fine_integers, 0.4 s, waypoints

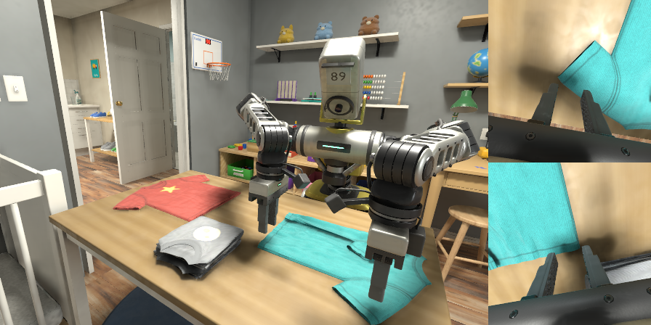R 535 -35 846, 0 0 -100, 100 0 0, 36. L 606 211 847, 0 0 -100, -100 0 0, 34. Base. Camera 1018 207 1143, -81 -53 -26, -55 84 2
53459,-3451,84567,22167,22192,26,3630,60644,21098,84666,-22212,22180,-26,3365,0,0,0

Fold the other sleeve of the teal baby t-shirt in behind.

53951,-3521,79360,22185,22197,16,2630,61457,21103,79389,-22218,22194,7,2771,11,0,0
